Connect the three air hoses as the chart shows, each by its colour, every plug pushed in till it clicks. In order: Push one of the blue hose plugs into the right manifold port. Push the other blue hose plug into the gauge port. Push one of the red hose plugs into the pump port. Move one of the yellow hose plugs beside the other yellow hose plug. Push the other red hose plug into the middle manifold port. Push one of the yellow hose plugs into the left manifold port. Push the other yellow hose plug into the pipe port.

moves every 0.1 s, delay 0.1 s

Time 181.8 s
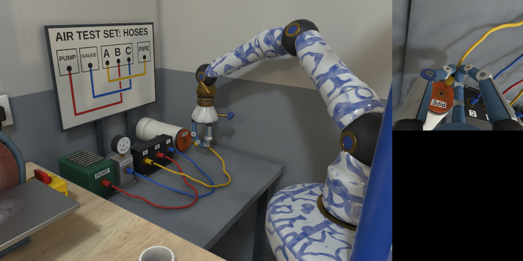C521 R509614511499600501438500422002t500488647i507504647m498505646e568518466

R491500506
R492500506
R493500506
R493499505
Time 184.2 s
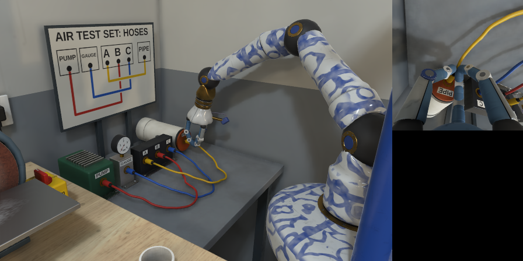C521 R501615517483598512438499422000t500488647i507504646m499504645e569518466

R488501508m535476458
hold
R491501507
R495501504
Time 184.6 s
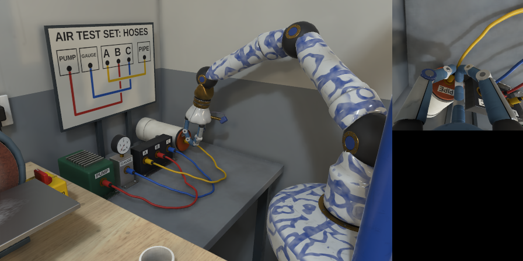C521 R500615517483598512438499422000t500488647i508504646m499504645e569518467

R499501500
R500501499
R500501499
hold
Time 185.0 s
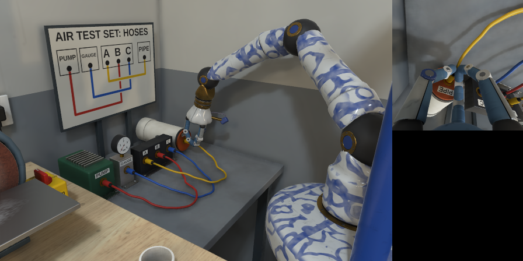C521 R500615517482597513438499422000t500488647i507504646m499504645e570516466

hold
R499500500
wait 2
R500500498
R501500498
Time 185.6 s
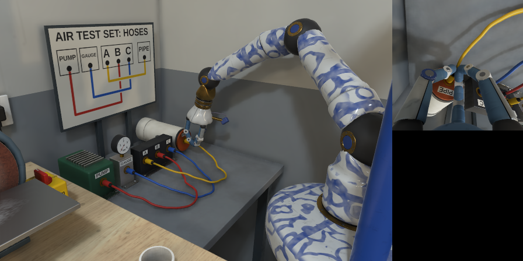C521 R501615517482597513438499422000t500488647i507503646m499503645e570516466

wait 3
R501500498t500533476i464480463m532479464
Rt500518488i480489483m515488484
Rt500498497i502502497m491502498
Rt500490500i511507501m482507502
Rt500490500i513508502m480508503
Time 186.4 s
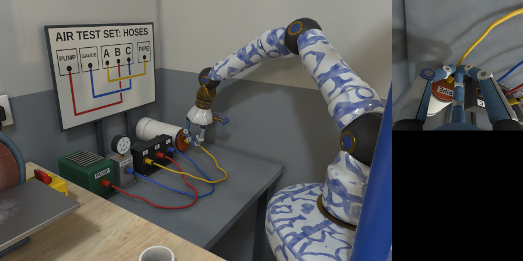C521 R500615517481597513438499422004t500486646i508505644m495504643e571516466

Rt500491501i514508503m485507503
Rt500497500i505503501m494503501
Rt500501500
Ri498499500m501499500
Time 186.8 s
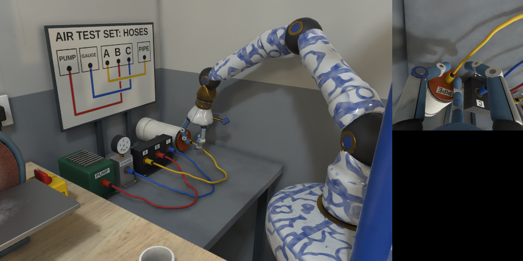C521 R501615516481597513438499422031t500477647i521512647m479512646e571516466

R501499499m502499500
R502497498
R503495498
R504491498
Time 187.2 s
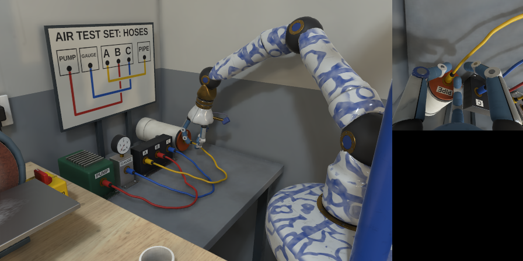C521 R502614516481597513438499422028t500478646i519511647m481511646e572515465

R506486496
R507480492
R508475487
R504473477501500501500t500494500i505503500m495503500
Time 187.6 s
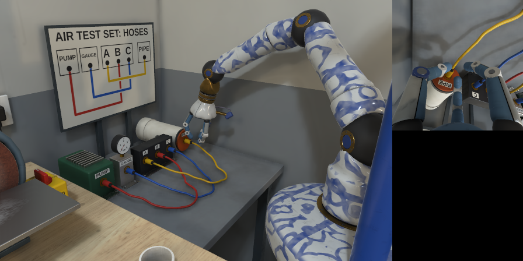C521 R504607513481597513438499422028t500478646i519511647m481511646e574511463

R498475465502500503500t500489500i509505500m490506500
R491480455503500505500t500489500i509505500
R485486449503500506500
R482491447503500507500m497502500
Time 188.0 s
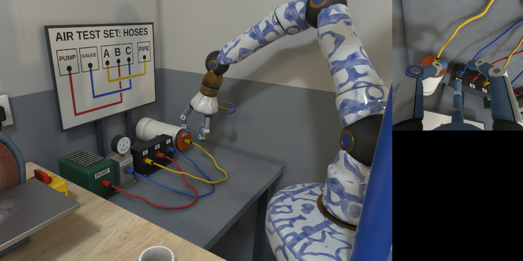C521 R502597498476595518438499422048t500467647i527516647m472516646e577498452

R480494447503499507500
R481495450503499506500
R483496455502500505500
R485497461502500505500
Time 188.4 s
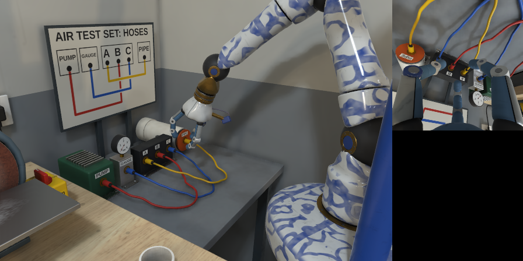C521 R492594474466591523438497421052t500466647i529517647m471517647e573487434

R487497468501500504500
R490498476501499503500
R493499483501499503500
R496499490
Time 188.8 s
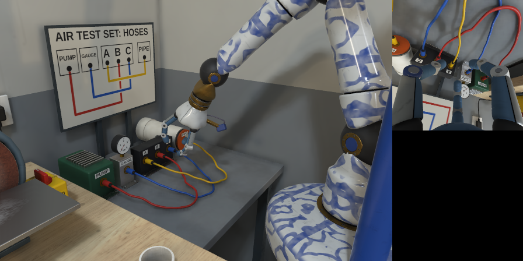C521 R487593464461589525439495421052t500466647i529517647m471517647e570485427

R499499495
R500500499
hold
hold
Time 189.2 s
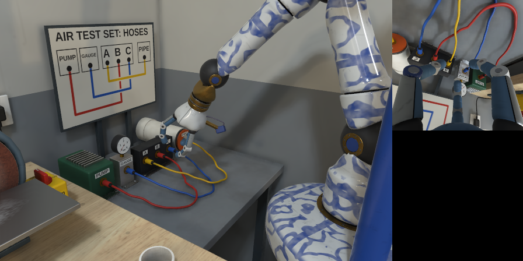C521 R487593462460588525439495421052t500466647i529517647m471517647e570484425

hold
hold
hold
hold
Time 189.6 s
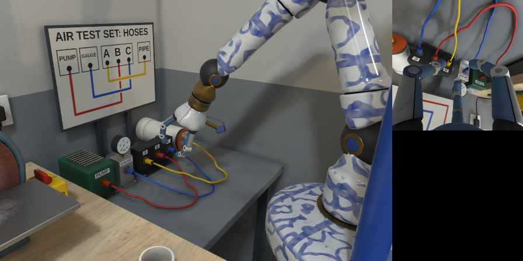C521 R487593462460588525439495421052t500466647i529517647m471517647e570484425

hold
hold
hold
hold
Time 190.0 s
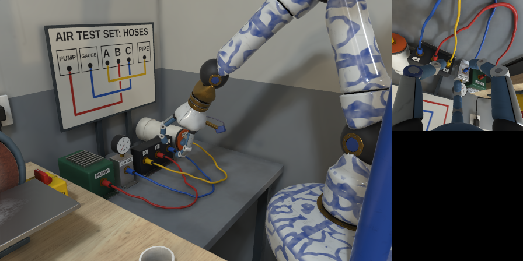C521 R487593462460588525439495421052t500466647i529517647m471517647e570484425

done
